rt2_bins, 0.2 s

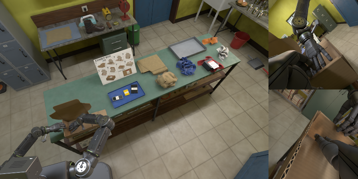R 467 -86 831, 0 -5 -100, 5 100 -5, 22, tips 47 87 62, 22 120 81, 2 124 89, -15 121 82, -34 103 72. L 469 34 897, 10 -31 -94, -22 92 -33, 34, tips 12 -13 104, 18 -65 105, 3 -54 100, -10 -66 102, -24 -67 92. Base. Camera -70 -502 2177, 51 -12 -85, -25 -97 -1

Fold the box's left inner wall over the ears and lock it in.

0 128 128 128 128 128 128 171 128 128 128 128 128 128 128 128 126 128 128 128 128 128 128 128 128 128 128 128 128 108 128 128 128 128 128 128 129 124 128 128 128 128 128 128 128 128 128 128
